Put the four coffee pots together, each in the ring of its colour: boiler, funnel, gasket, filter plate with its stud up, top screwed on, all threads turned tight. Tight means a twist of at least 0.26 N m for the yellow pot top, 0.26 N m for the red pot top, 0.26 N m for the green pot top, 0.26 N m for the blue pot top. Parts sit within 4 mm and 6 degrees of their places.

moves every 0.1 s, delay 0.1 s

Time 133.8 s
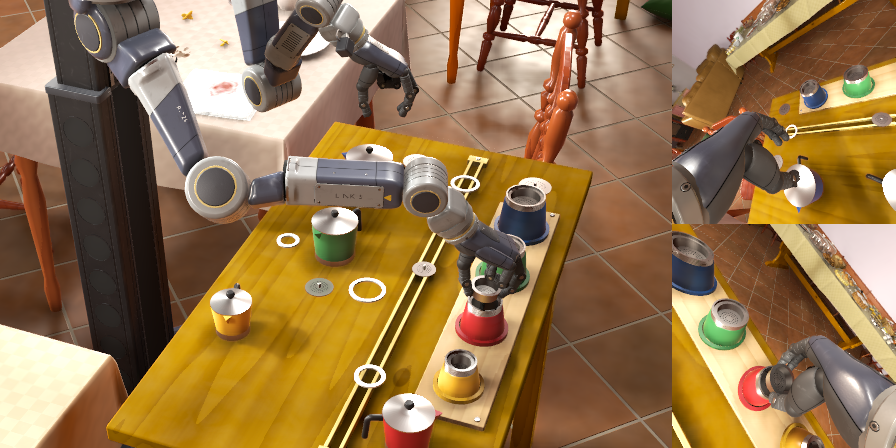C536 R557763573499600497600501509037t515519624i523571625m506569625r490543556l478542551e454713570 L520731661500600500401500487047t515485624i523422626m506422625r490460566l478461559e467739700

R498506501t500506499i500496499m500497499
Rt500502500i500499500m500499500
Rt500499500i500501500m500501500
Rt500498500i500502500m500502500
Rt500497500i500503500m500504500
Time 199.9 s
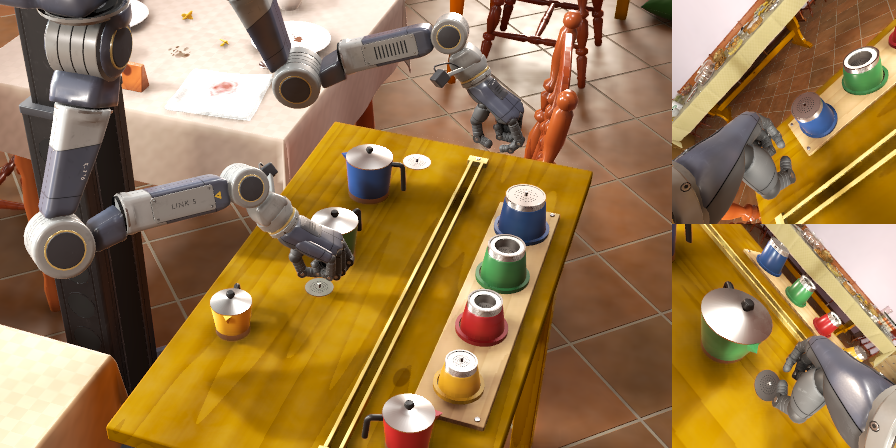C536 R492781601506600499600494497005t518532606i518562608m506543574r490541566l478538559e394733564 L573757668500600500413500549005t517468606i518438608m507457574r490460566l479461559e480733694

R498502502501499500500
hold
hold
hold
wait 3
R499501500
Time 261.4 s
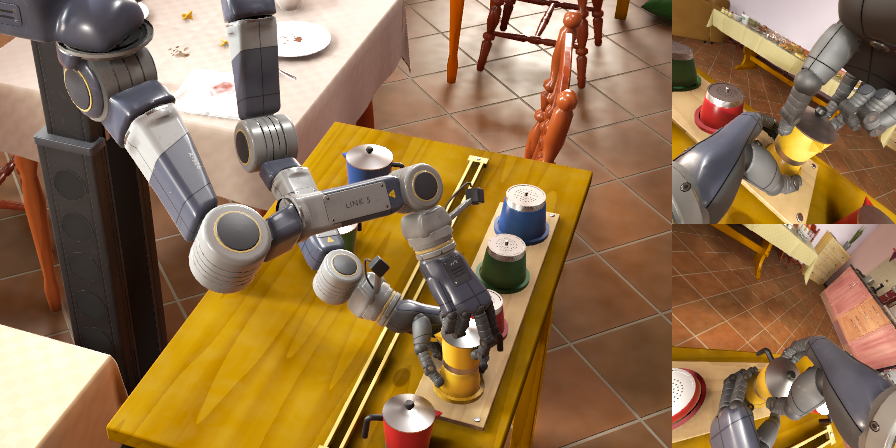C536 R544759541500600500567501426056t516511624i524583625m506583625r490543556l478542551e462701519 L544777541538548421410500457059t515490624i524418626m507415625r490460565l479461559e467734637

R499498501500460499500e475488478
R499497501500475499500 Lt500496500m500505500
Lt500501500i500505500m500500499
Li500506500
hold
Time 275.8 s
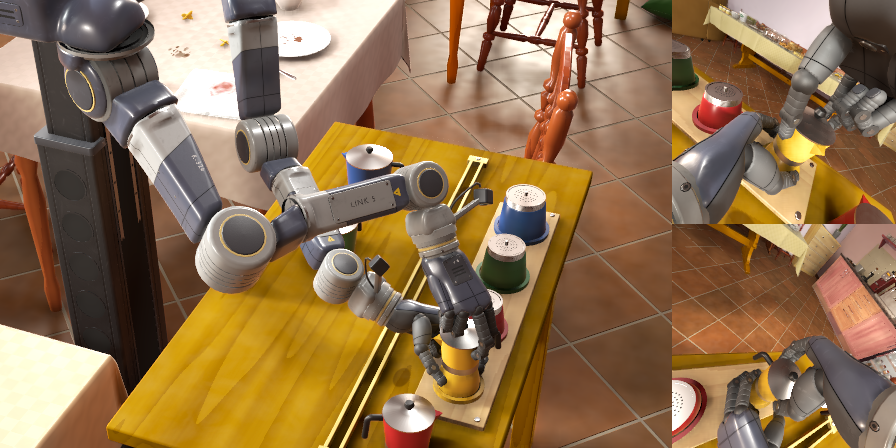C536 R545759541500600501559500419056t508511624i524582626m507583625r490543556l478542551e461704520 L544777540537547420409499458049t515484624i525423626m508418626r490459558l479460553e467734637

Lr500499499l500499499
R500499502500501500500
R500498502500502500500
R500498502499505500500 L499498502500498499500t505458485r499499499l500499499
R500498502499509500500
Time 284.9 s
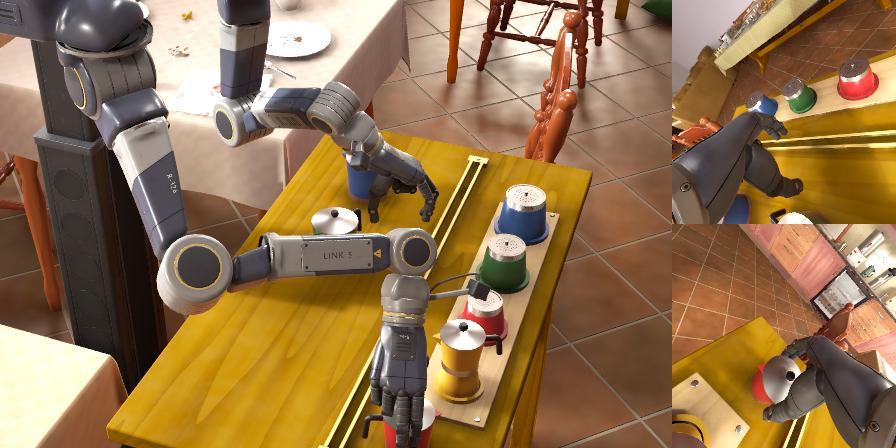C536 R523771512500600500490500400082t515498625i523594625m506596626r490540566l479539559e450713520 L525758618500600500401500487072t515497624i524410625m506410626r490460566l478461559e455741671

Ri500495500m500496500
Rt500503500i500496500m500495500
Rt500503500i500495500m500495500
Rt500503500i500495500m500495500
Rt500503500i501500500m500495500
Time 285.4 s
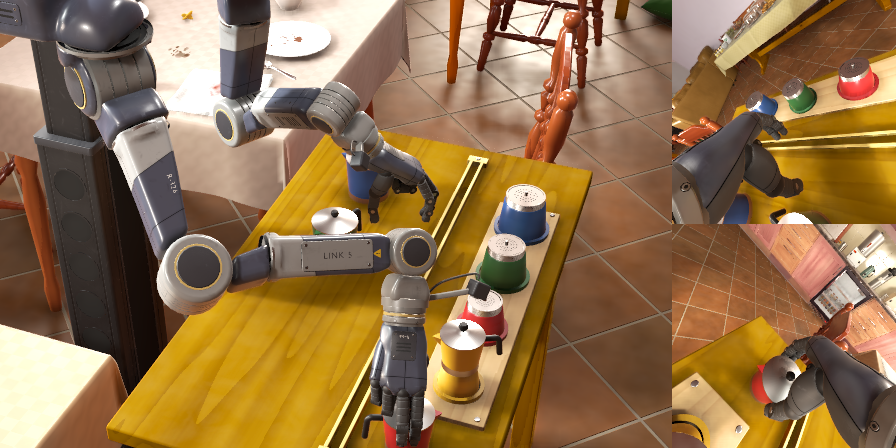C536 R523771512500600500490500400071t515503625i523588625m506589626r490540566l479539559e450713520 L525758618500600500401500487072t515497624i524410625m506410626r490460566l478461559e455741671

Rt500498500i500501500m500495500
Rt500508500i500496500m500496499
Rt501526498i499487499m500489497r500500498l500500498
Rt502544493i499479498m499482496r500500497
Rt503545491i498478497m499479495l501500497
Rt503546490i498476497m499476495r500500497
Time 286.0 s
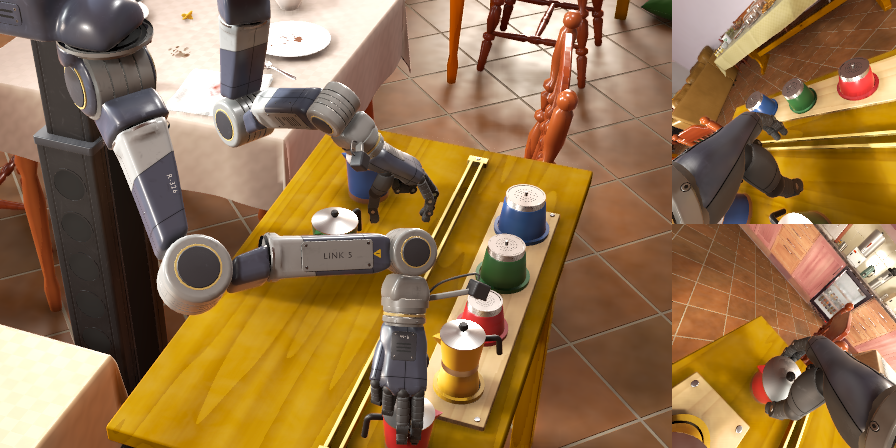C536 R523771512500600500490500400065t515506625i524585625m506586625r490540564l479539557e450713520 L525758618500600500401500487072t515497624i524410625m506410626r490460566l478461559e455741671

Rr500500497l501500498
Rl500500498
Rr500500497l500500498
L499500500t500503500i500497500m500497499
R499494501i498475496r500501497l500501498 L501501498496498498500t500506500i500494500m500494499
R499488501 L504502494491496496500
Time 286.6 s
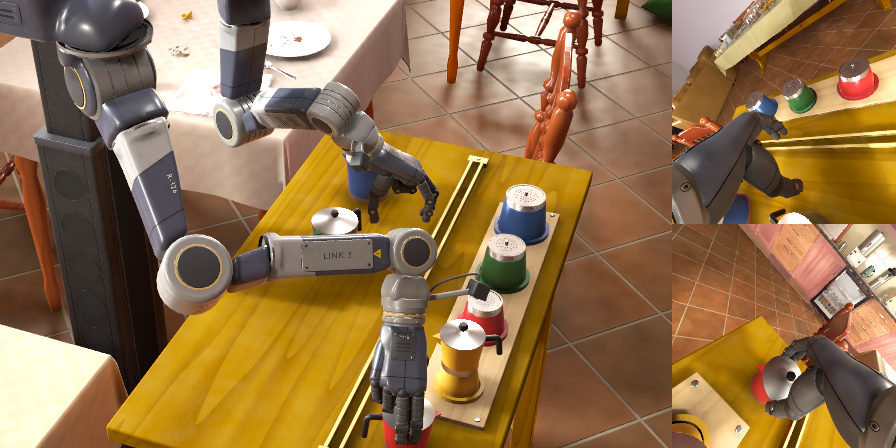C536 R523771512500600500490500400064t515506625i524585625m505586625r491540559l479539554e450713520 L525758617500600499401500487075t515498624i524408625m506408625r490460566l478461559e455741671

R499482500500497500500 L507503491485493494500m500497500
R499477500500493500500r499501498l500501498 L509505488481491492500
R500471501500484500500e490488485 L512507484479490491500
R500466501500476500500e484485480 L514508480478490491500
R499464501500473500500e481484479 L516509477478490491500
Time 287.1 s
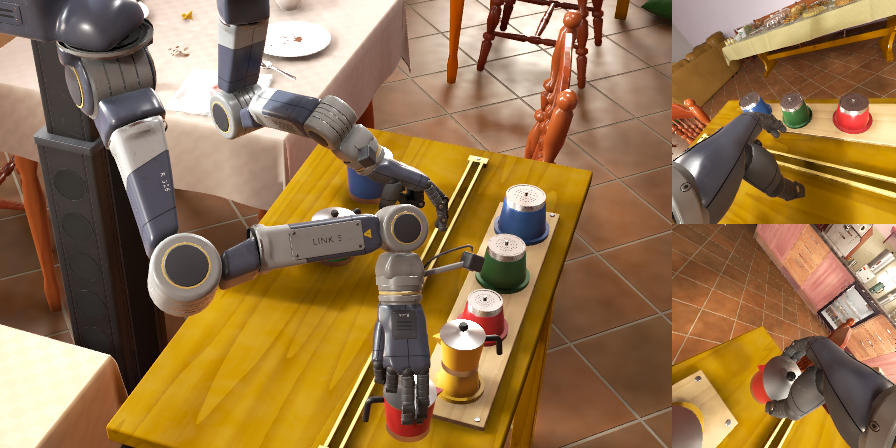C536 R523759512500600500508500400064t515506625i524585625m505586625r490542556l478541551e447710515 L532761609515594470405506471084t515503624i524404625m506404625r490460566l478461559e453740677

R499463502500472500500m501476494r500502499l500501500e481483481 L517510475479490491500
R502463506500472500500e484482484 L518510474479490491500
R505464511500473500500e489482487 L518510474478490491500
R509468517500473500500e495483489 L518511475478490491500
R512473522500472500500e499485492 L518512475479490491500
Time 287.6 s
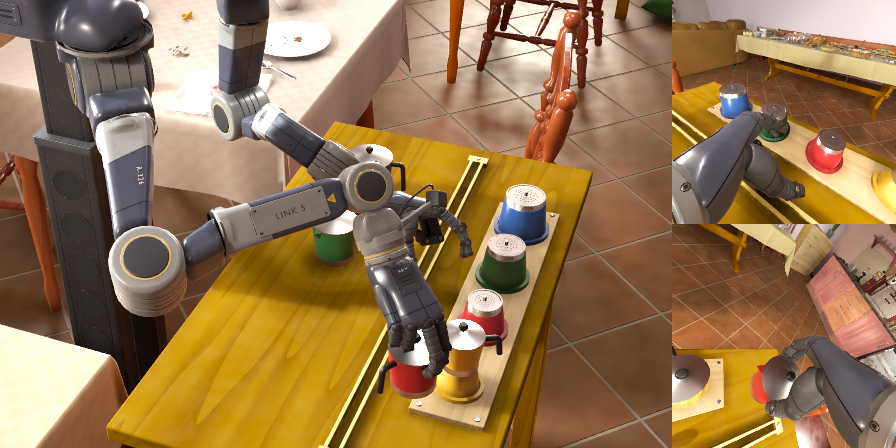C536 R525740515500600500556500417064t515506625i524585625m507586625r490543555l478542551e438700506 L542766594538572441413506451084t515503624i524404625m506404625r490460566l478461559e454741676

R514479528500472500500e504488495 L518513475481491492500
R516484531500473499500e508490498 L518513475483492493500
R517490532500473499500e510492500 L517513477489495496500
R517493533500472500500e511493501 L515511480
R517496533500472500500e513494502 L512509485
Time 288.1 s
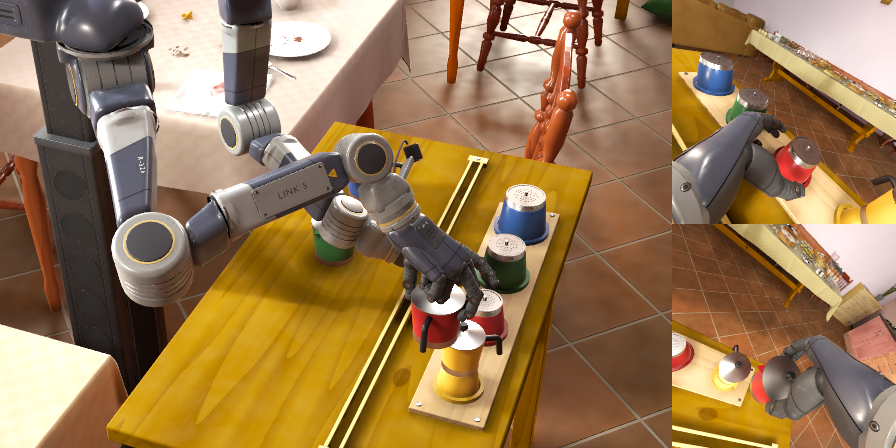C536 R534732530500600499590499457064t515506625i524585625m507586625r490543555l478542551e441694503 L553773579553548430420500440084t515503624i524404625m506404625r490460566l478461559e458741663

R518496534501473500500e515495503 L509508488
R518496534501473500500e517496505 L506506492
R517496533500472499500e518495506 L504503495
R517497533500472499500e520494507 L502501499
R517497534500473499500
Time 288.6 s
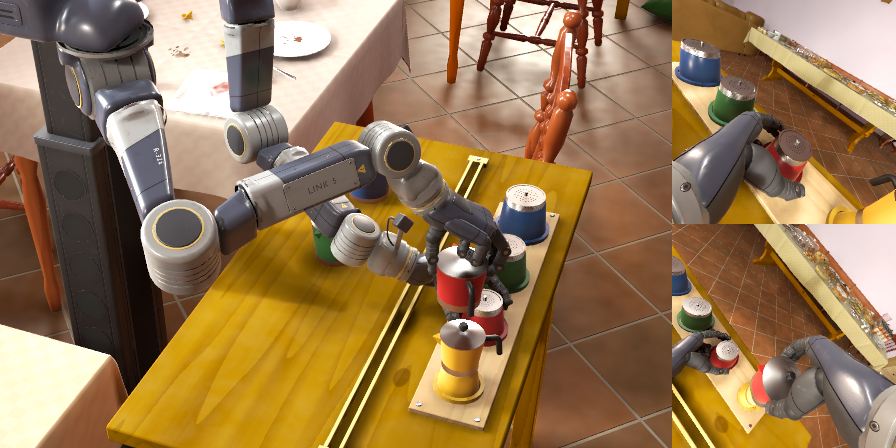C536 R544730548500600500600500508064t515506625i524585625m507586625r490543555l478542551e449690505 L557776574553548430420500440084t515503624i524404625m506404625r490460566l478461559e462740654

R517498534500473500500
R518500533500472500500
R518504533500472499500
R516509531500472499500
R513517526500472499500e524505523
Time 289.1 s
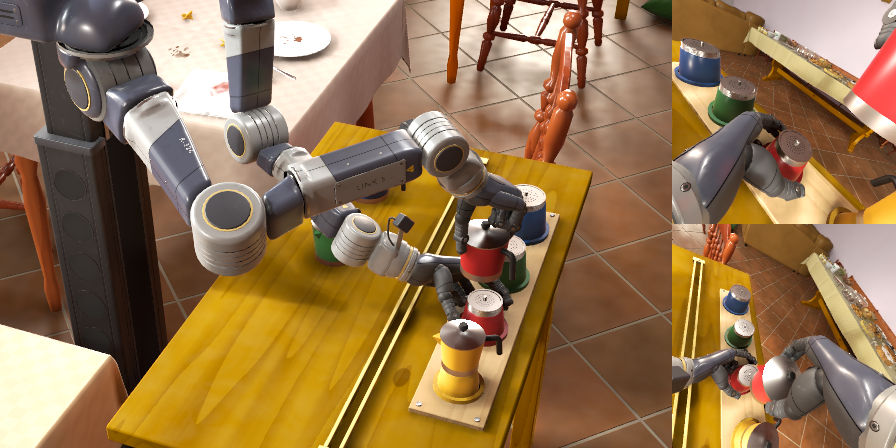C536 R554731566500600500582500557064t515506625i524585625m507586625r490543555l478542551e463689513 L557776574553548430420500440084t515503624i524404625m506404625r490460566l478461559e462740654

R509524520500472499500
R504529512500472500500
R501529504499472500500
R500525500499472499500
R499520500500473499500
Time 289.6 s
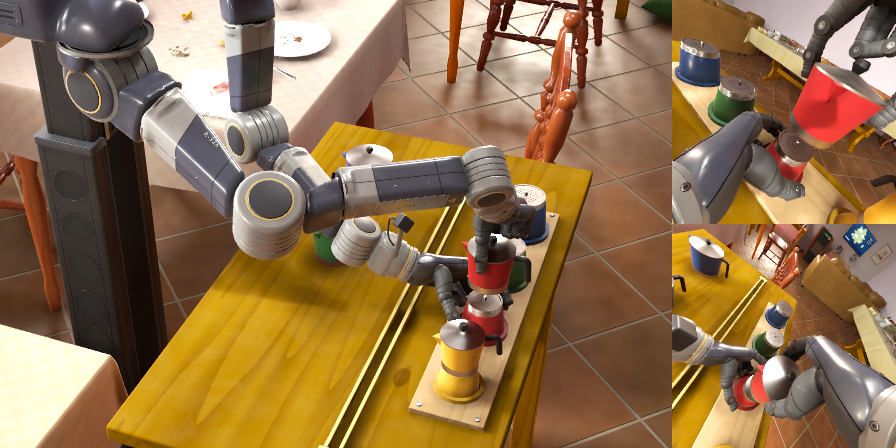C536 R558746573500600500543500590064t515506625i524585625m507586625r490543555l478542551e474694526 L557776574553548430420500440084t515503624i524404625m506404625r490460566l478461559e462740654

R499513501500478499500
R499508501500484499500
hold
R498500500500498500500 L499499500
hold
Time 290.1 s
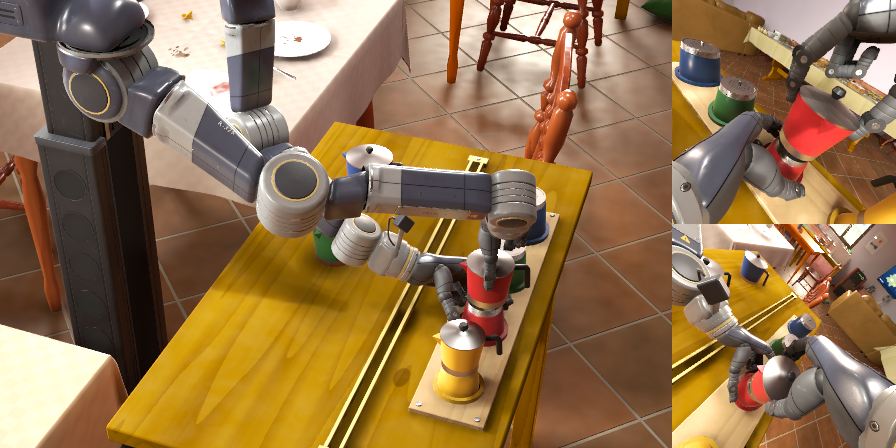C536 R558751573500600501515499599064t515506625i524585625m507586625r490543555l478542551e482693537 L557776574553548430420500440084t515503624i524404625m506404625r490460566l478461559e462740654

hold
R499499501499500500500t504545489
hold
hold
hold
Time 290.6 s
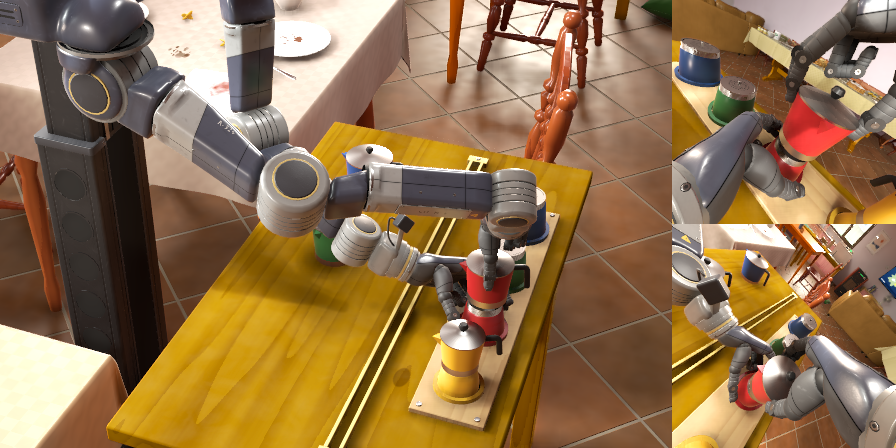C536 R558751573500600500514500599064t516506624i524585625m507586625r490543555l478542551e482693537 L557776574553548430420500440084t515503624i524404625m506404625r490460566l478461559e462740654

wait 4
R498499500
hold
hold
hold
R498500502
R498501502 L500499502500500499500
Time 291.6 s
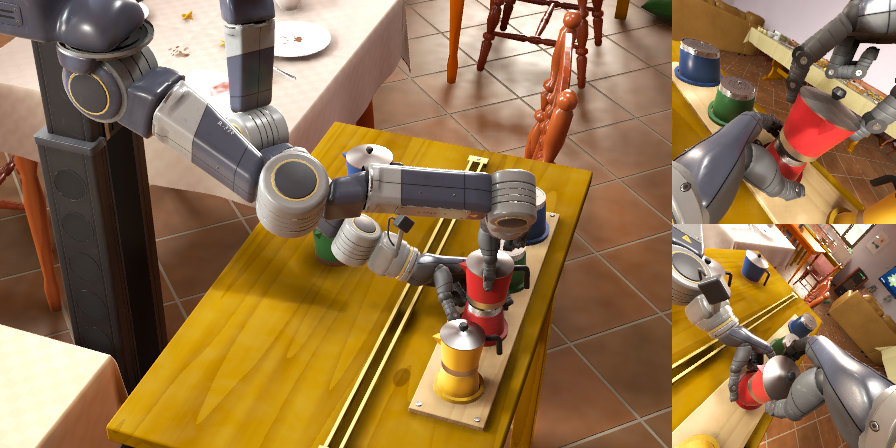C536 R557752573500600500514500599064t516506624i524585625m507586625r490543555l478542551e482693537 L557776574553548430420500440084t515503624i524404625m506404625r490460566l478461559e462740654

R498502501501500499500
R498502501
hold
R498500501
R498501501
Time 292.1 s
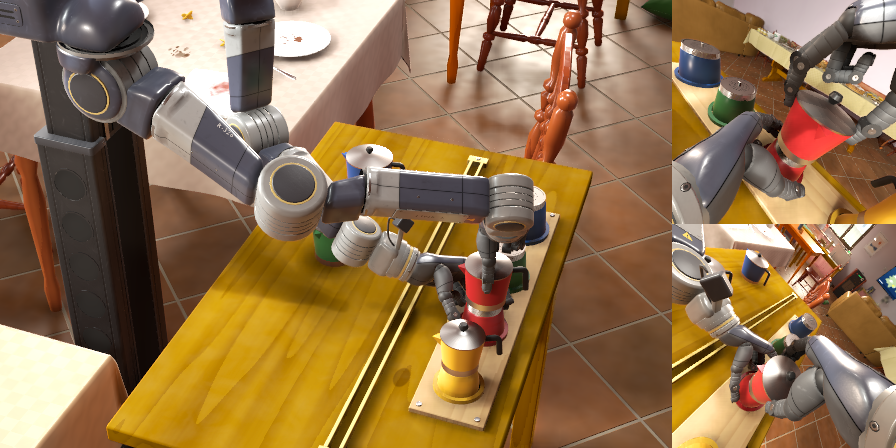C536 R557753573501600501514499599064t516506624i524585625m507586625r490543555l478542551e481694537 L557776574553548430420501440084t515503624i524404625m506404625r490460566l478461559e462740654

R498503501
R499504501
R499504501
hold
hold
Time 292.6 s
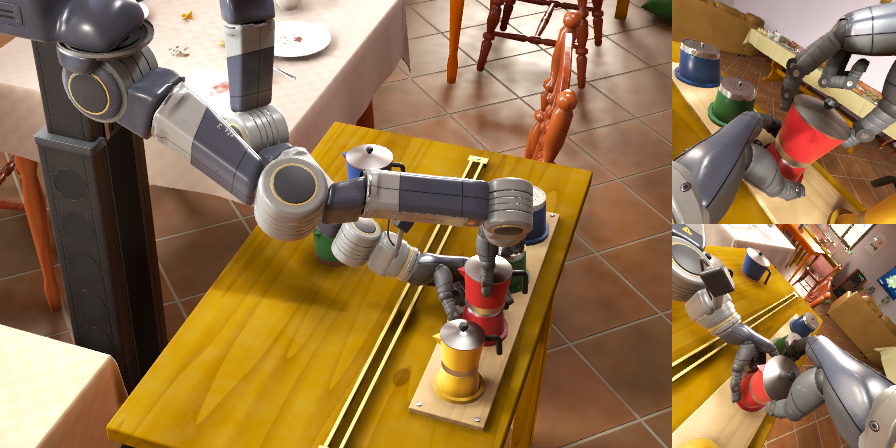C536 R557755573501600501514499599064t516506624i524585625m507586625r490543555l478542551e481695537 L557776574553548430420501440084t515503624i524404625m506404625r490460566l478461559e462740654

Lt500495500i500506500m500505500
Lt500494500i500507500
Lt500494500i500507500m500505500
Lt500494500i500507500m500505500
Lt500494500i500506500m500505500
Lt500494500i500507500m500505500
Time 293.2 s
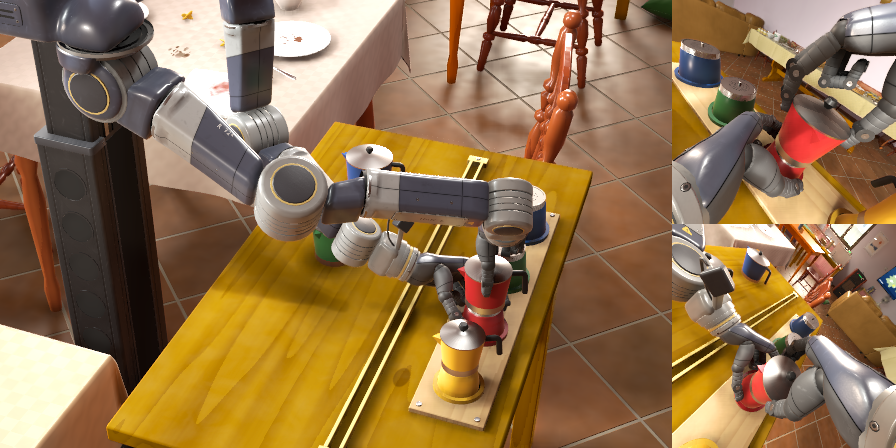C536 R557755573501600501514499599064t516506624i524585625m507586625r490543555l478542551e481695537 L557776574553548430420501440070t515496624i524412625m506410625r490460566l478461559e462740654

Lt500499500i500506500m500505500
Li500506500m500505500
Lt500498500i500500501m501500500
L499499500t501481499i499506500m500506499r500500499l501500499
Lt502465494i498514498m500514497r500500497l501500497
Lt503455489i498521496m499521495
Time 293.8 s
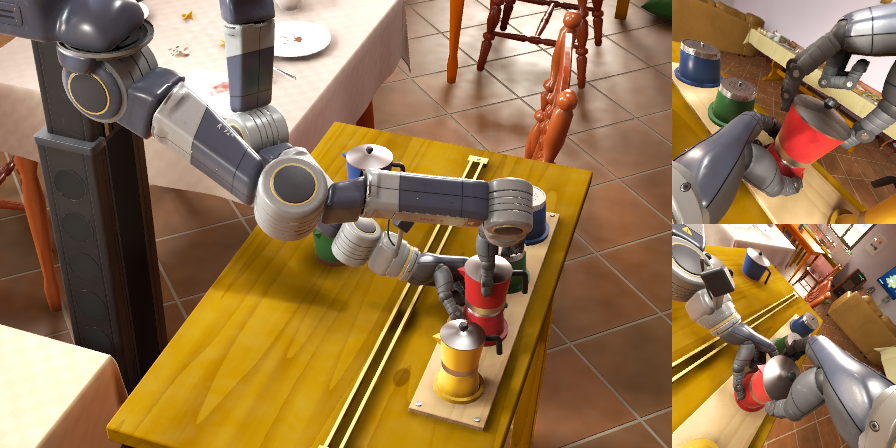C536 R557755573501600501514499599064t516506624i524585625m507586625r490543555l478542551e481695537 L557776574553548430420501440061t515493624i524419626m506415625r490460566l478461559e462740654

Li498521496r500500497
Lt503456488i498524495m500523495r500500497l501500498
Ll501500498
Lr500500497l500500498
Lr500500497l500500498
